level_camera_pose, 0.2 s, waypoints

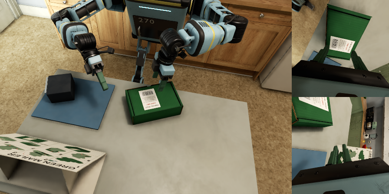R -149 644 516, 42 50 -76, 24 -87 -44, 14. L 75 651 557, -16 98 -7, 25 -3 -97, 70. Base. Camera 1714, 3 81 59, 100 -3 0
R463661379542550424524413456014 L519663389484598493525497403070 B500500500

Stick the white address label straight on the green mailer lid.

L524655388484598493525497403070
